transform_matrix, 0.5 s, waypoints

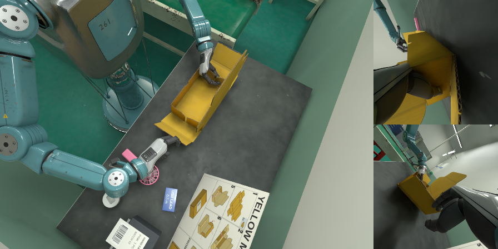R 533 -258 898, 32 45 -83, 10 86 50, 35, tips 15 22 124, 21 72 125, 4 72 125. L 539 115 839, 85 1 -53, -1 100 0, 0, tips 14 -42 125, 21 -53 125, 9 -54 126. Base. Camera 635 -367 1581, -14 30 -94, 86 51 4
right matrix: -0.941 0.102 0.324 0.533 0.248 0.859 0.448 -0.258 -0.233 0.501 -0.833 0.898; gripper: 0.035; thumb: 0.015 0.022 0.124; index: 0.021 0.072 0.125; middle: 0.004 0.072 0.125
left matrix: -0.533 -0.013 0.846 0.539 -0.011 1.000 0.009 0.115 -0.846 -0.004 -0.533 0.839; gripper: 0.000; thumb: 0.014 -0.042 0.125; index: 0.021 -0.053 0.125; middle: 0.009 -0.054 0.126
base: 0.000 0.000 0.000

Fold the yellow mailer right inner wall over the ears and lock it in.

right matrix: -0.918 0.104 0.383 0.538 0.274 0.863 0.424 -0.162 -0.286 0.495 -0.821 0.922; middle: 0.004 0.073 0.125
left matrix: -0.481 -0.004 0.877 0.538 -0.004 1.000 0.002 0.117 -0.877 -0.003 -0.481 0.825; thumb: 0.019 -0.076 0.106; index: 0.019 -0.033 0.115; middle: 0.005 -0.040 0.118
